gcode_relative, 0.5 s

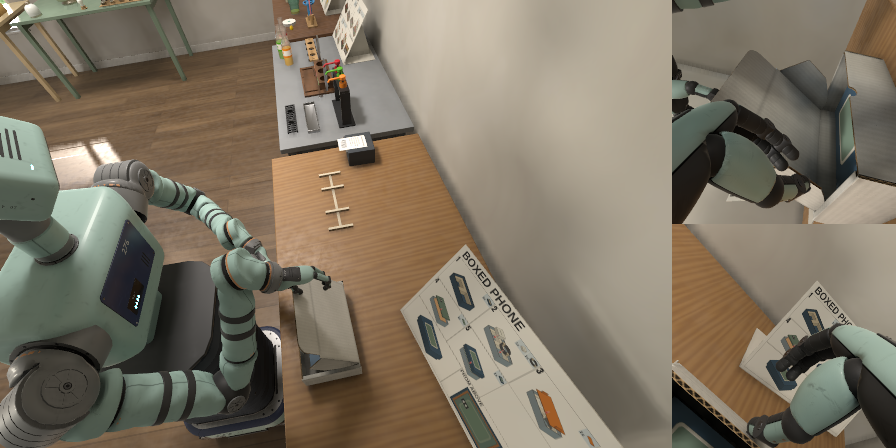R 448 -42 1024, 18 0 -98, 98 4 18, 48, tips 13 9 105, 18 69 105, 3 70 105. L 372 52 912, 65 -22 -72, -25 83 -49, 15, tips 13 -25 105, 18 -53 105, 3 -53 105. Base. Camera 515 -382 1692, 2 61 -79, 98 -15 -9

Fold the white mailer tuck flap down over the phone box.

T1 G91 G1 X0.0 Y0.0 Z0.0 A0.0 B0.0 C0.0 S47.9
T2 G91 G1 X-2.5 Y12.0 Z-9.7 A-25.1 B21.4 C9.8 S15.6
T2 M100 (middle) 1.0 -0.9 0.0
